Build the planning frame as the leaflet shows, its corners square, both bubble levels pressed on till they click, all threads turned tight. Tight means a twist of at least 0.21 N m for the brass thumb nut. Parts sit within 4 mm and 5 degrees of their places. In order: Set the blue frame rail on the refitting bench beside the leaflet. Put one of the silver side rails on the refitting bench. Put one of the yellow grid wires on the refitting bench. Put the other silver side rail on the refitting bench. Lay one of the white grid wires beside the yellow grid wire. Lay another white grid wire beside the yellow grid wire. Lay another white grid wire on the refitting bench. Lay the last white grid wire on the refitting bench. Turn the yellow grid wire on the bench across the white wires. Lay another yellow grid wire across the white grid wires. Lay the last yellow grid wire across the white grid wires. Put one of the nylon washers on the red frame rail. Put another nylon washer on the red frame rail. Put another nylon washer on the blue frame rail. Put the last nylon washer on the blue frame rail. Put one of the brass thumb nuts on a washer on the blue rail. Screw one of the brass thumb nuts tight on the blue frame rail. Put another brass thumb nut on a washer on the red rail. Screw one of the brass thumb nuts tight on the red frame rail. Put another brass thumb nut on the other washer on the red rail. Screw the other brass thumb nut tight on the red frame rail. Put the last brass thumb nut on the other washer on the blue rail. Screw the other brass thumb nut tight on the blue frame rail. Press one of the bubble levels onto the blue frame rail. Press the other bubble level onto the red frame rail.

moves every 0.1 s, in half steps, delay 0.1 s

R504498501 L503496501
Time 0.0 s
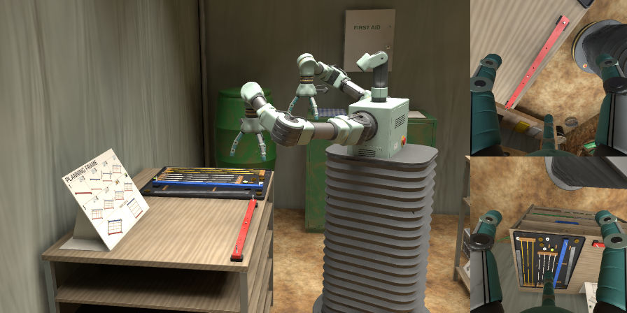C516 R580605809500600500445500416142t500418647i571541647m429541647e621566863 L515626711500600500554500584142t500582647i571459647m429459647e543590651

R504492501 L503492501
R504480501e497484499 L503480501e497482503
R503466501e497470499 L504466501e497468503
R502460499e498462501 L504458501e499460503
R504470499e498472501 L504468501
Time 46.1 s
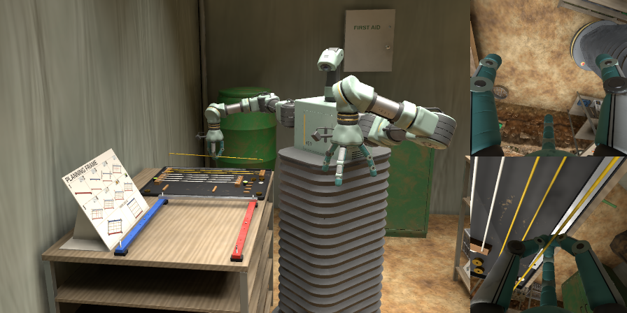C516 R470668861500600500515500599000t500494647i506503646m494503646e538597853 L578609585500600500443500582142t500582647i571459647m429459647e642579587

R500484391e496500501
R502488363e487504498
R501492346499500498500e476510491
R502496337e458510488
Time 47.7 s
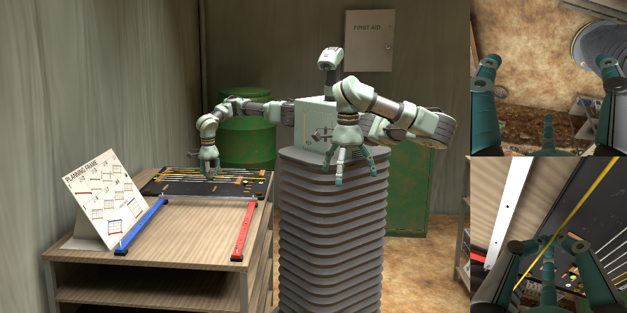C516 R468666763502600500514500599000t500494647i506503646m494503646e496597830 L578609585500600500443500582142t500582647i571459647m429459647e642578587

R501496336
R501496336499500498500
R501498336
R501502342
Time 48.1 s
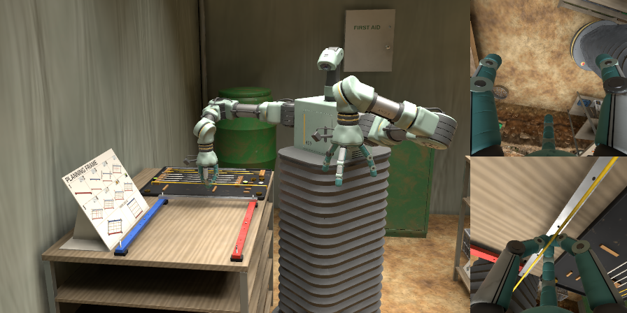C516 R468666736503600500513500599000t500494647i506503646m494503647e479596808 L578609585500600500443500582142t500582647i571459647m429459647e642579587

R503510352
R502524375498498501500
R502542403
R501556439
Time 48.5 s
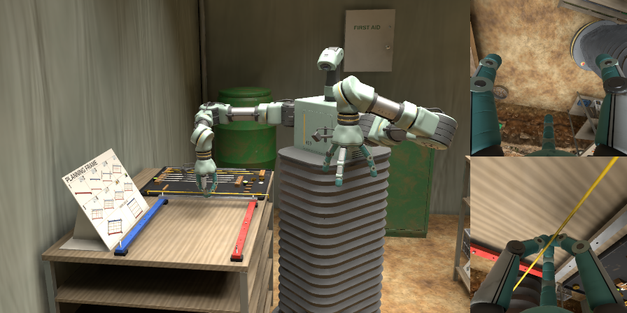C516 R468669713504600500513500599000t500494647i506503646m494503646e470598785 L578610585500600500443500582142t500582647i571459647m429459647e643579587

R500562468
R500556487
R501544497
R501526502
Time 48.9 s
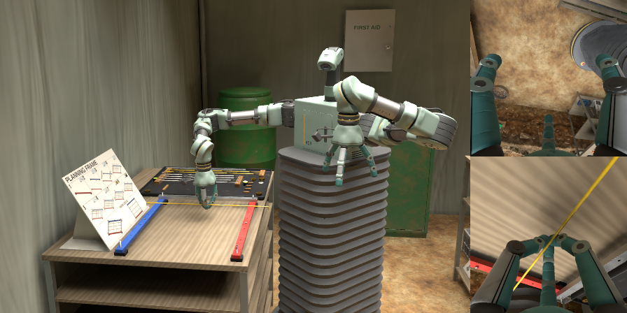C516 R467678707504600500512500599000t500494647i506503646m494503646e469603776 L578610585500600500443500582142t500582647i571459647m429459647e643579587

hold
L501498502
hold
hold
hold
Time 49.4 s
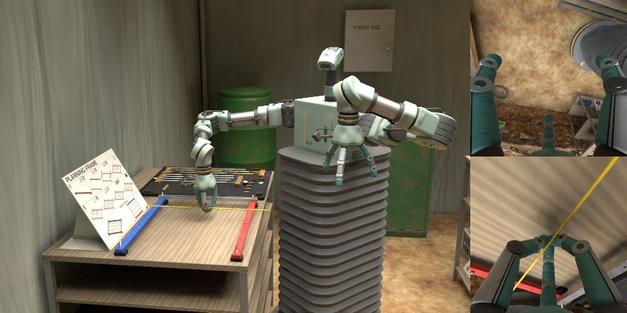C516 R467681707504600499512500599000t500494647i506503646m494503646e469605776 L578610585500600500443500582142t500582647i571459647m429459647e643579587

hold
hold
R501496504
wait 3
R501502502488500502500
R499506504477500501500
R500510506465500503500
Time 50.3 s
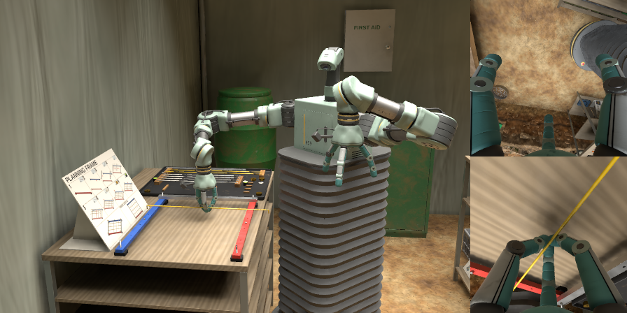C516 R467681707504600498512501599000t500494647i506503646m494503646e469606776 L578610585500600500443500582142t500582647i571459647m429459647e643579587

R500510506461500504500
R500512506461500504500
R499512504466502505500
R499512504476502504500
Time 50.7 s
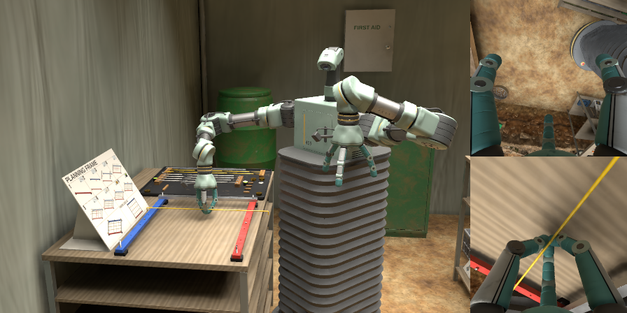C516 R467683707502598479512521597000t500494647i506503646m494503646e472610788 L578610585500600500443500582142t500582647i571459647m429459647e643579587

R501508502484500503500
R501506502
hold
hold
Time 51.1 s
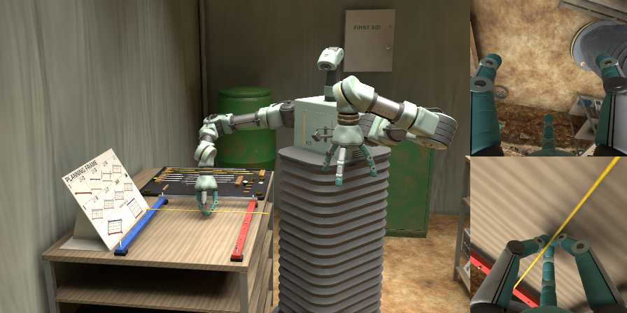C516 R467685707500595468512531594000t500494647i506503646m494503647e475613794 L578610585500600500443500582142t500582647i571459647m429459647e643579587

hold
hold
Rt500505497i494497496m507496496
Rt500498499i500500499m500500498
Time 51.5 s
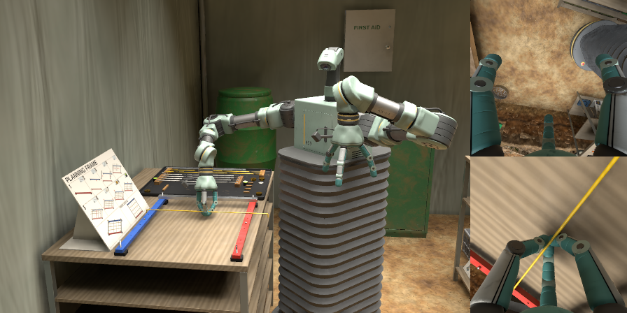C516 R467685707500595468512532594000t500494647i506503646m494503647e475613794 L578610585500600500443500582142t500582647i571459647m429459647e643579587

R503498503t500490500i508504500m492505500
Rt500488500i510506500m490506500
Ri508505501
Rt500496500
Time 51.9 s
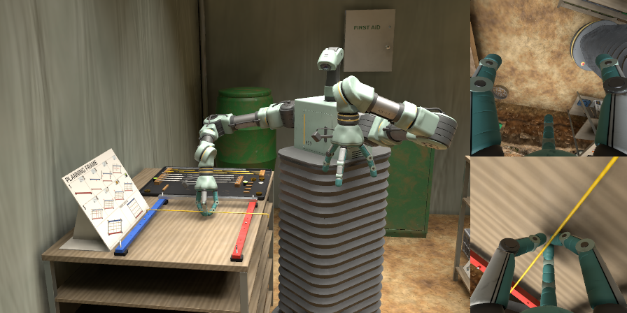C516 R467685707500595468512532594012t500485646i512507646m488507646e475613794 L578610585500600500443500582142t500582647i571459647m429459647e643579587

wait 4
R501498504
hold
R502492506
R502480506
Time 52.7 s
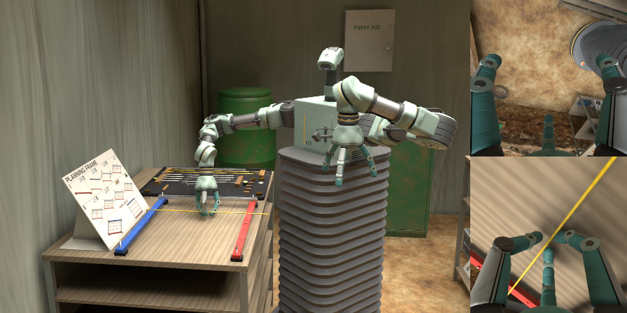C516 R467685707500595468512532594021t500481646i516509647m484509646e475613794 L578610585500600500443500582142t500582647i571459647m429459647e643579587

R501460510
R502438514
R506426525502500499500t500491500i508505500m492504500
R512422542504500499500t500489500i510506500m490505500
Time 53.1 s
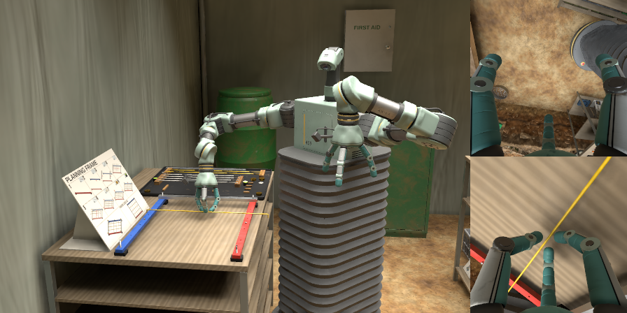C516 R467681708500595468511532594021t500481646i516509647m484509646e475611796 L578610585500600500443500582142t500582647i571459647m429459647e643579587

R518434570508500499500m492505500
R526452601512502498500
R532470626514502498500
R536484644516500497500
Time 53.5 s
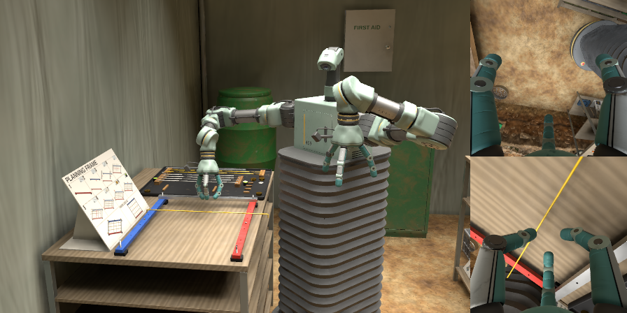C516 R469670717500596471512529595043t500470646i525515647m475515646e478605804 L578610585500600500443500582142t500582647i571459647m429459647e643579587

R535494655518500498500
R533498660518500498500
R528498659518500498500
R523498661518502498500
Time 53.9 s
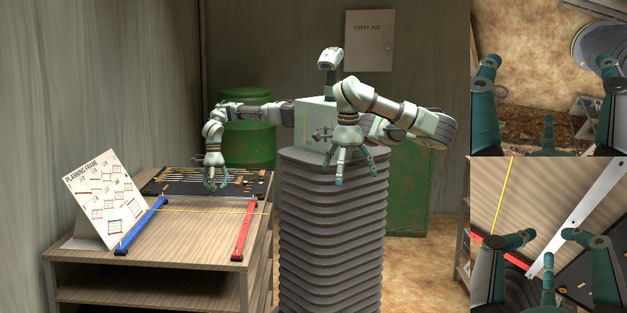C516 R475668741501598480512520597044t500470646i526515647m474515646e489601822 L578610585500600500443500582142t500582647i571459647m429459647e643579587

R520498660518502498500
R521498661518502498500
R525498660518500498500e605480577
R531498660518500498500e611482571
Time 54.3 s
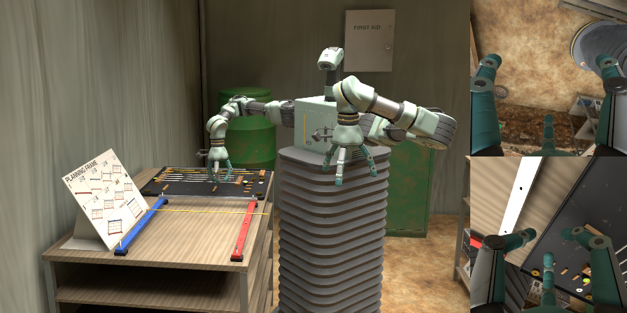C516 R479668767501599490514510599044t500470646i526515647m474515646e505597837 L578610585500600500443500582142t500582647i571459647m429459647e642579587

R538498658518500498500e615484562
R548498655518500498500
R556498652518500498500
R561498650518502498500
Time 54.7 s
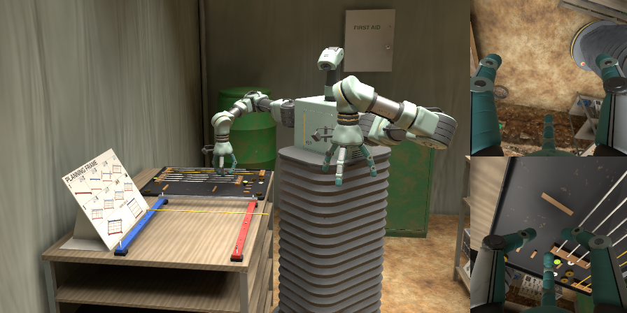C516 R484668793502600499514500599044t500470646i526515647m474515646e524594848 L578609585500600500443500582142t500582647i571459647m429459647e642578587

R567496649518502498500
R569496648519502500500e620458520
R568498646519500500500e616460513
R566498647519500500500e607462505
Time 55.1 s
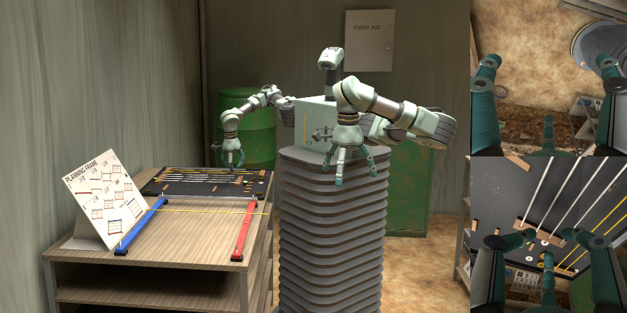C516 R494668818503600509514491599044t500470646i526515647m474515646e544587854 L578610585500600500443500582142t500582647i571459647m429459647e642578587

R561498649518500498500e597462500
R556498654520500498500e583466496
R549500652518500498500e570474494
R546504649518502498500e557482494
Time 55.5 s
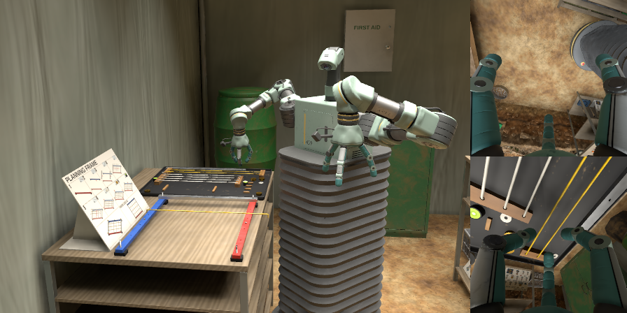C516 R504668842504598519514481597044t500470646i526515647m474515646e561581854 L578610585500600500443500582142t500582647i571459647m429459647e642579587

R539512634516502499500e543496497
R534526613515502499500e529508499
R525536582511500501500
R515544554
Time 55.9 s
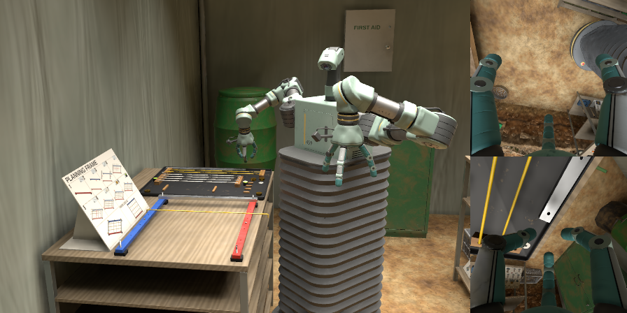C516 R511670864505596528515472595044t500470646i526515647m474515646e569579854 L578610585500600500443500582142t500582647i571459647m429459647e642578587

R509540527
R504526511
hold
hold
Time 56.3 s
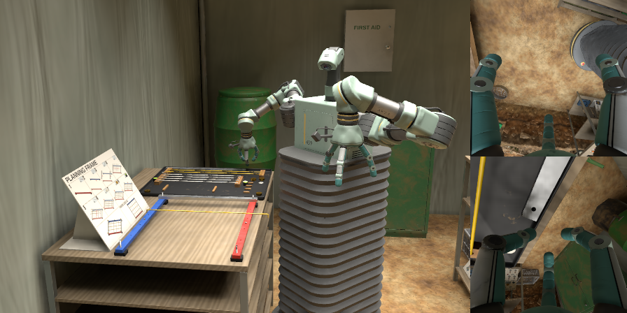C516 R513677871505595530515469594044t500470646i526515647m474515646e570583854 L578610585500600500443500582142t500582647i571459647m429459647e642579587

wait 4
R502498499
hold
hold
R502508499
R502516499502500499500
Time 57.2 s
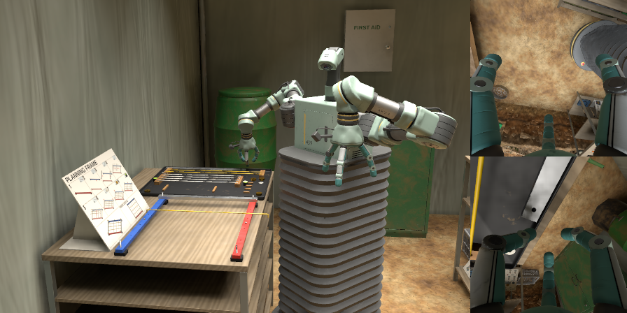C516 R513677871505595531515469594044t500470646i526515647m474515646e570583854 L578610585500600500443500582142t500582647i571459647m429459647e642579587

R500526500
R500530500
R500526500
R500520500
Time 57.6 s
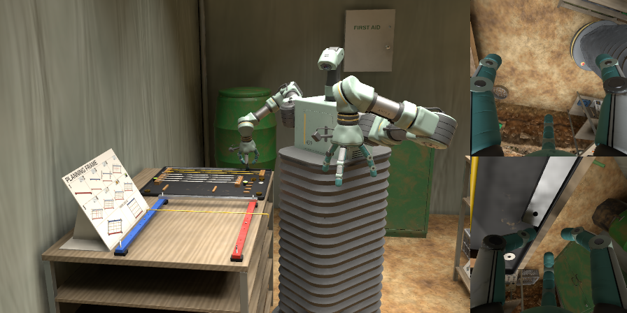C516 R513681871505595531515468594044t500470646i526515647m474515646e568585855 L578610585500600500443500582142t500582647i571459647m429459647e642579587

R500512500
R496506499e496512501
R493500498
R490498495
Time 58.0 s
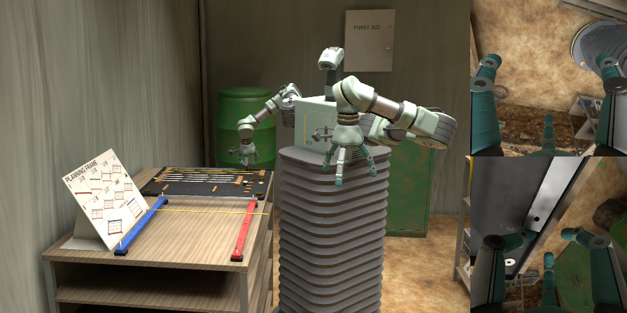C516 R513684871505595531515468594044t500470646i526515647m474515646e567587855 L578610585500600500443500582142t500582647i571459647m429459647e642579587

R489498491
R488498489
R489498487
R489498487
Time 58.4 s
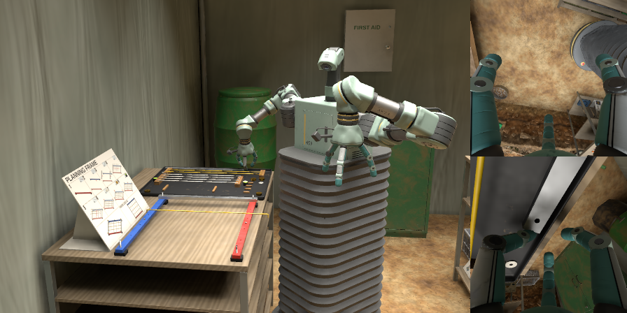C516 R511684870505595531515468594044t500470646i526515647m474515646e565588855 L578609585500600500443500582142t500582647i571459647m429459647e642579587

R493498485
R495498485
R496498482t500500501
R496498482
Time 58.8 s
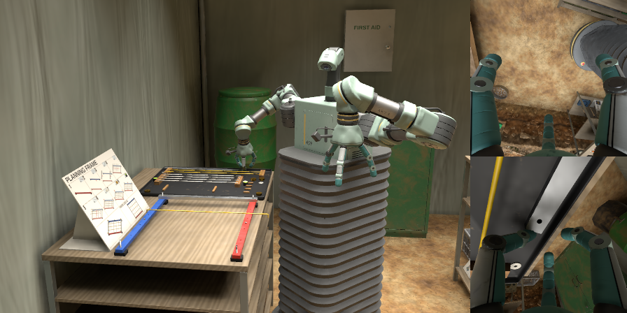C516 R509684867505595531515468594044t500470646i526515647m474515646e564588855 L578610585500600500443500582142t500582647i571459647m429459647e642579587

R496498482
R496498482t500499500
R497498484
R497498484i500499500
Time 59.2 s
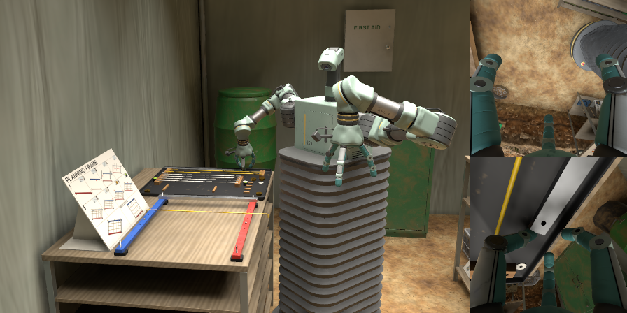C516 R509684864505595532515468594044t500471647i526516647m474516646e562587855 L578609585500600500443500582142t500582647i571459647m429459647e642579587

R498498486t500499500
R498496488t500499500
R500490494
R501482497t500499500e508496499
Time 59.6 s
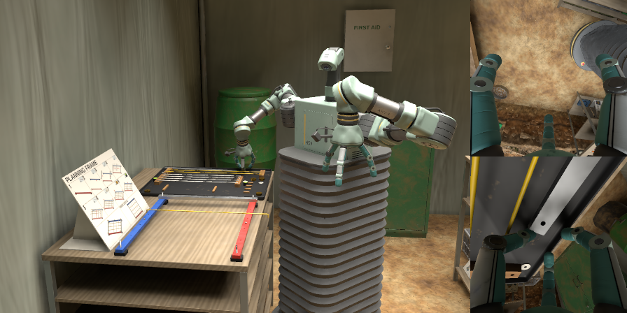C516 R508683862505595531514468594044t500470647i526515647m474515646e561587855 L578610585500600500443500582142t500582647i571459647m429459647e642579587

R499468503498500501500
R493460504t500501500
R475456506494502502500t500505499i495497499m504497499
R452460509492502502500t500507498i492495498m508495498
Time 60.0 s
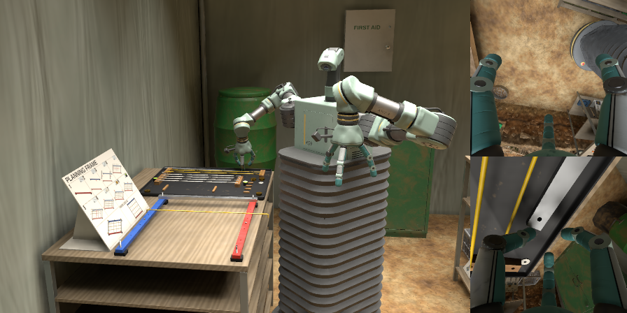C516 R507679862505595531514469594044t500470647i526515647m474515646e563586855 L578610585500600500443500582142t500582647i571459647m429459647e642579587

R422470513486504502500t500501500i500499500m499500500
R397482514482504504500i503501501m498501501e433522501
R377492517480506504500e409536498
R367498518478506505500e399540493
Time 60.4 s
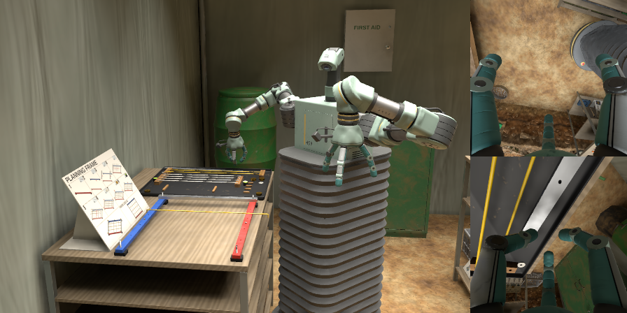C516 R495675864504597524517476596039t500472646i524513646m476514646e557585855 L578610585500600500443500582142t500582647i571459647m429459647e642579587

R363500517478506505500e384540485
R363502519477506505500
R368502515478506505500
R377500517480506504500
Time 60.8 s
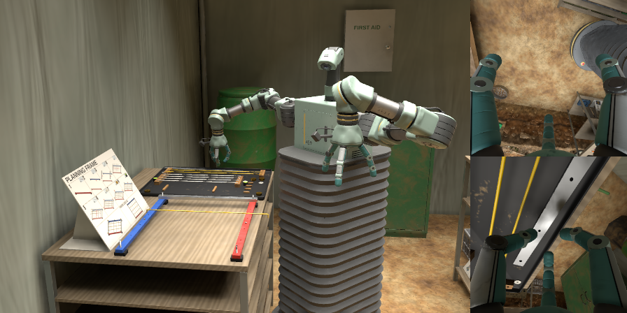C516 R472675866502599511521489597040t500472647i525514647m476514647e539592853 L578610585500600500443500583142t500582647i571459647m429459647e642579587

R396500515484506503500
R416498513487506504500
R446498509
hold
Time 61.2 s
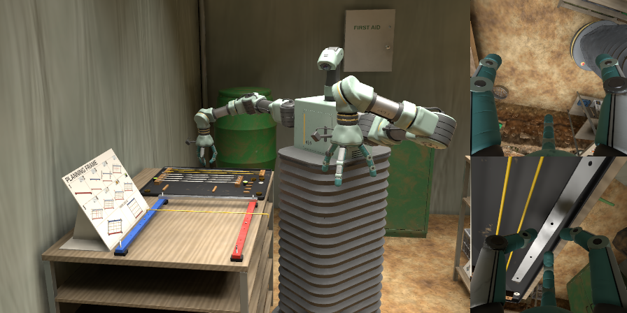C516 R455676868501600501524499597040t500472647i525514647m476514647e520596847 L578609585500600500443500583142t500582647i571459647m429459647e642579587

hold
hold
hold
hold
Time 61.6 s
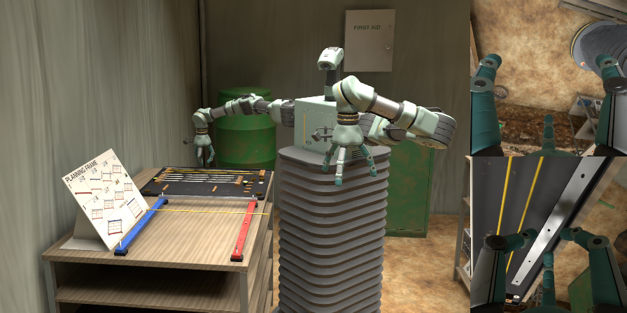C516 R453676869500600500524500597040t500472647i525514647m476514647e516597845 L578609585500600500443500582142t500582647i571459647m429459647e642579587

R503504501t500498500i502502500m498501500
R503512501
R503522503
R503526503t500499500
R503530503
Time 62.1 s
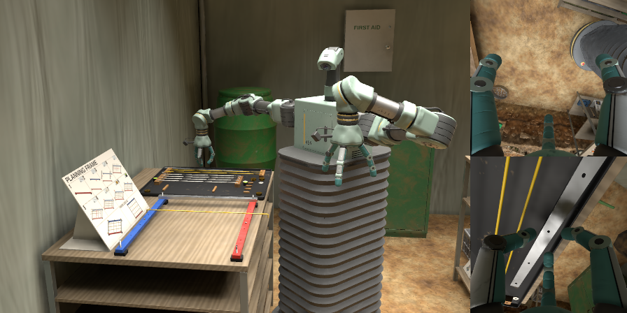C516 R453678869500600500525500597044t500470647i526515647m474515647e515597844 L578609585500600500443500582142t500582647i571459647m429459647e642579587

R503528501
R503522501
R503514501
R504508501
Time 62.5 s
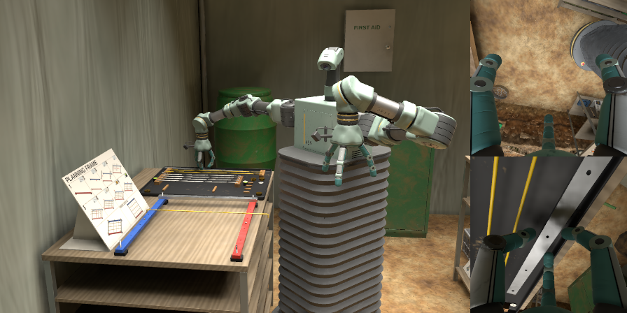C516 R453683869500600500524500597045t500469647i527516647m474515647e513598843 L578609585500600500443500582142t500582647i571459647m429459647e642579587

R502504499
R501502497
R501502496
R503504495
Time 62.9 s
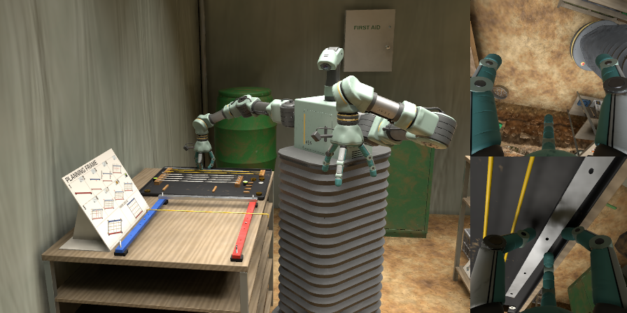C516 R453684869500600500524500597045t500469647i526515647m474515647e513599843 L578609585500600500443500582142t500582647i571459647m429459647e642579587

R503506495
R501506497i500499500
R501504497
hold
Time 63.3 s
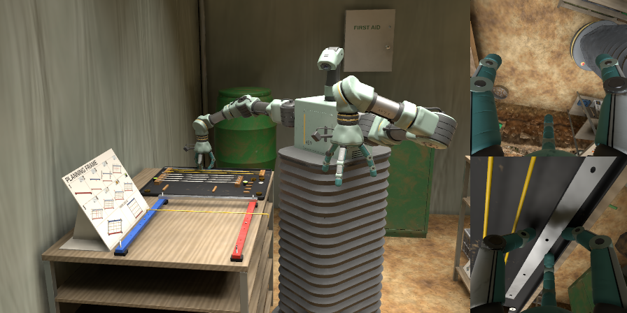C516 R453685869500600500525500597045t500469647i526515647m474516647e512599842 L578609585500600500443500582142t500582647i571459647m429459647e642579587

R502500499m499499500
hold
Rt500504500m503497500
Rt500505500m504497500
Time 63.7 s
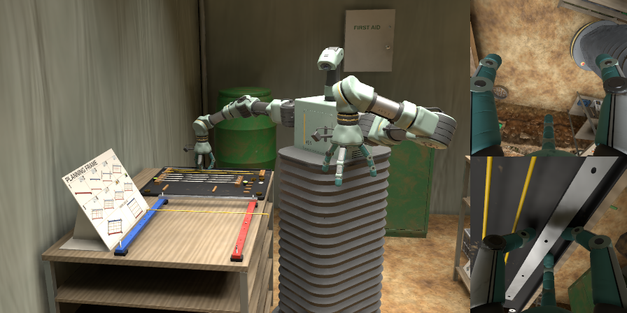C516 R453686869500600500524500597045t500470647i526515646m473515647e512599842 L578609585500600500443500582142t500582647i571459647m429459647e642579587

Rt500505500m504497500
Rt500505500m505497500
Rt500501500m505497500
Rm505497499
Rt500505498i495498499m505497498
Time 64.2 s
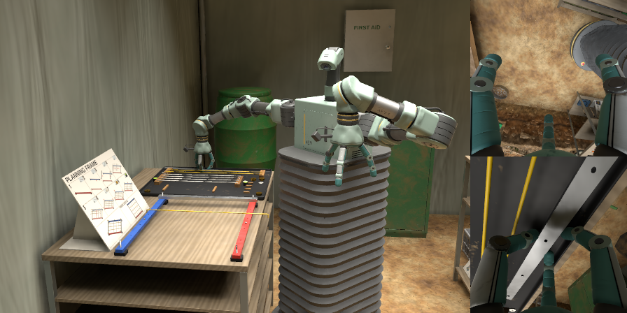C516 R453686869500600500524500597039t500474647i526515647m478514647e512599842 L578609585500600500443500582142t500582647i571459647m429459647e642579587

Rt500510496i489494496m510493495
Rt500515494i484491493m515490492
Rm514489492
Rt500515494i492492496m510489494
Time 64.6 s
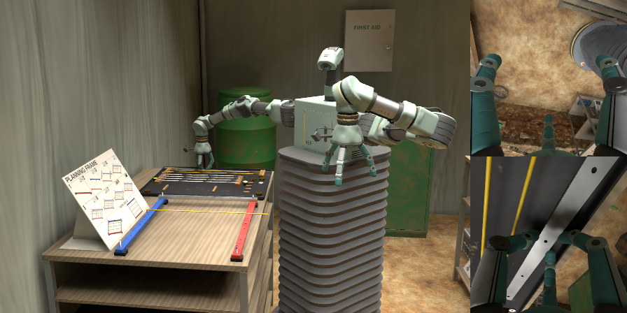C516 R453686869500600500524500597027t500476646i517513644m485513644e512599842 L578609585500600500443500582142t500582647i571459647m429459647e642579587

R502490499i497492498m506489496
R502486499i498491498m505489496
R502476499m504488496
R502468499
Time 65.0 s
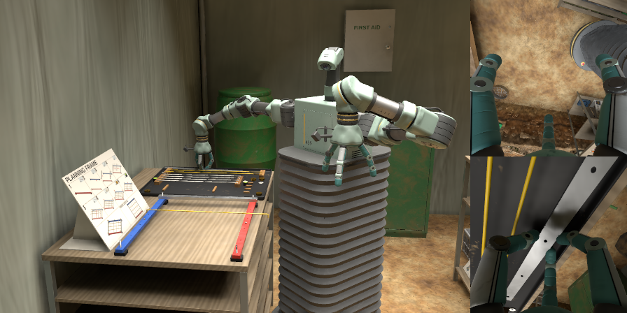C516 R453685869500600500525500597026t500476646i516512644m486512644e512599842 L578609585500600500443500582142t500582647i571459647m429459647e642579587

R502454499i498490498m504488496
R502438499e521494512
R502428499t500515494i492493495m509491495
R502422499
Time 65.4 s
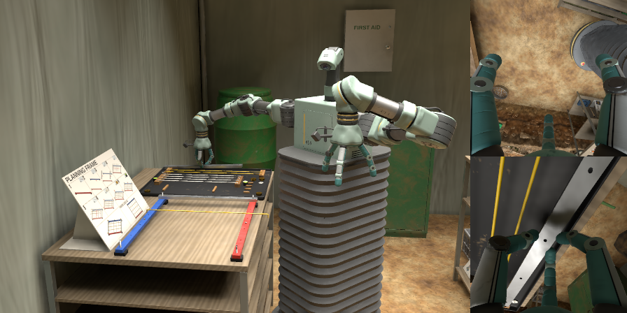C516 R453679869500600500524500597026t500475647i517512644m487512644e515597844 L578609585500600500443500582142t500582647i571459647m429459647e642579587

R504426501
R504436499i495493497m506490495
R504456499
hold
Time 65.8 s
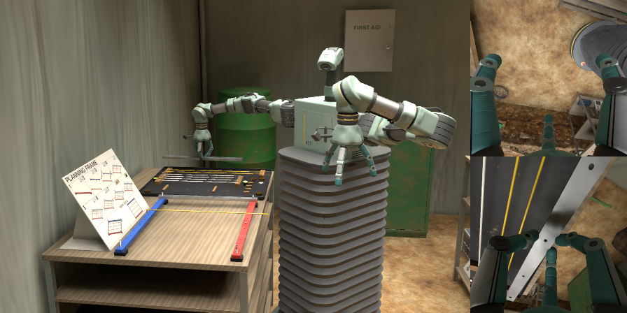C516 R453668869500600500525500597024t500475647i514512643m489512643e518595846 L578609585500600500443500582142t500582647i571459647m429459647e642579587

hold
hold
Ri497493498m504489496
hold
hold
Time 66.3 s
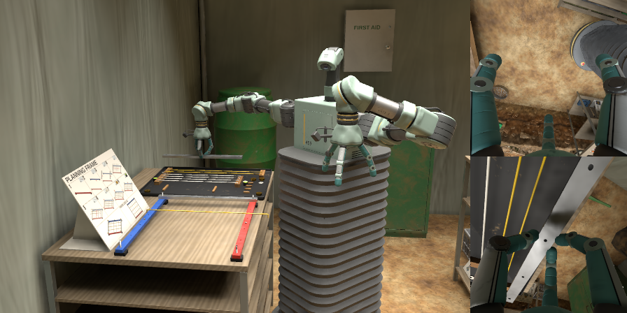C516 R453666869500600500525500597024t500475647i514512643m489512643e518595846 L578609585500600500443500582142t500582647i571459647m429459647e642579587

hold
R504494499
R503494497i497492498m504488496
hold
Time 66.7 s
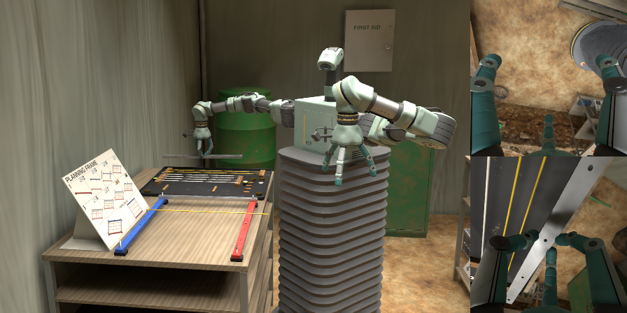C516 R453666869500600500524500597024t500475647i514512643m489512643e519595846 L578609585500600500443500582142t500582647i571459647m429459647e642579587

hold
hold
B501501500
B506506500
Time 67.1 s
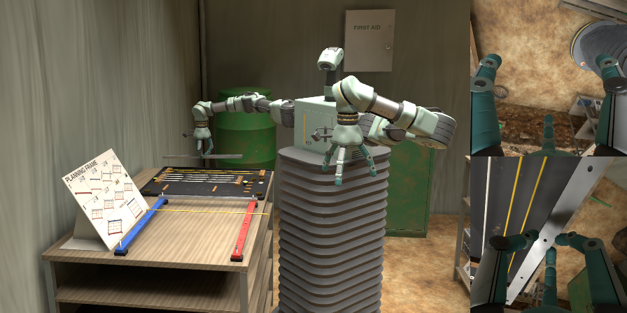C516 R453666869500600500525500597024t500475647i514511644m488512644e519595846 L578609585500600500443500582142t500582647i571459647m429459647e642579587

Rt500516493i498492497m503487495 B516517500
R503492495 B527529500
B535538501
B540543501
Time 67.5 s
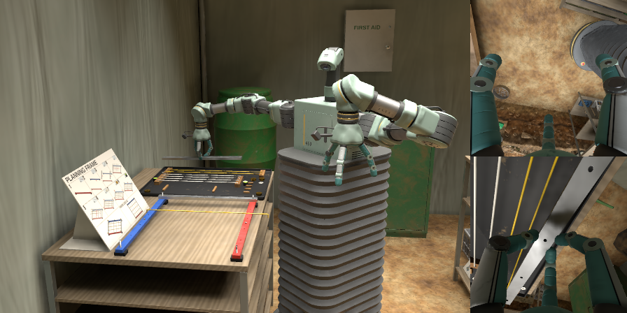C516 R452667862500600499525500597024t500475647i514511643m488511643e518595838 L577608579500600499444501583142t500582647i571459647m429459647e641579579

Ri500492498m504488496 B540544501
B536539500
B528530500
B518519500
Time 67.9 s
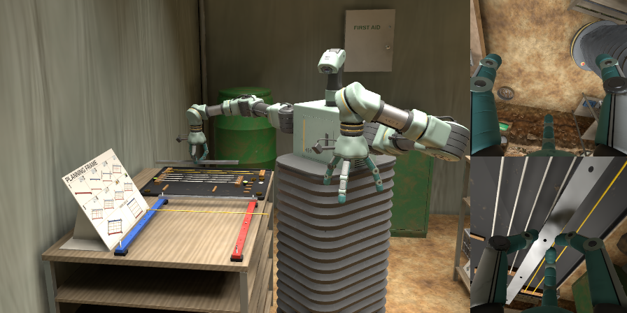C516 R448665835500600501524499597024t500475647i514511643m488511643e514595815 L573611552500600501443500582142t500582647i571459647m429459647e638579556

hold
hold
R502500508498500501500m502487496
hold
